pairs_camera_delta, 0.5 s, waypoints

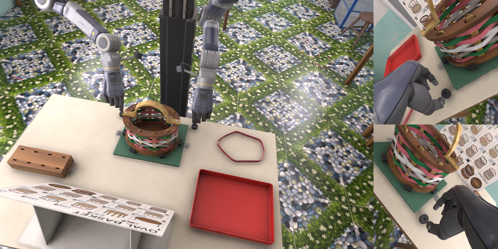R -263 -79 1008, -8 63 77, 19 77 -61, 16, tips 15 25 124, 15 69 125, 6 43 73, -10 40 65, -21 39 59. L 36 -21 1002, -7 63 77, 16 -76 63, 17, tips 15 -25 124, 15 -69 125, 6 -44 73, -10 -40 66, -22 -39 59. Base. Camera 813, 7 -63 -77

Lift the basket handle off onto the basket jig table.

R: position x=+0 y=+0 z=+0 rotation rx=+0.0 ry=+0.0 rz=+0.0 grip=+1 thumb thumb_x=+0 thumb_y=+1 thumb_z=+0 index index_x=+0 index_y=+0 index_z=+0 middle middle_x=+0 middle_y=+0 middle_z=+0 ring ring_x=+0 ring_y=+0 ring_z=+0 little little_x=+1 little_y=+0 little_z=+0 | L: position x=+1 y=-7 z=-9 rotation rx=-0.1 ry=+0.1 rz=+0.3 grip=+8 thumb thumb_x=+0 thumb_y=+9 thumb_z=+2 index index_x=+1 index_y=-10 index_z=+2 middle middle_x=+0 middle_y=+0 middle_z=+11 ring ring_x=+0 ring_y=+0 ring_z=+0 little little_x=+0 little_y=+0 little_z=+0 | base forward=+0 left=+0 turn_left=+0.0
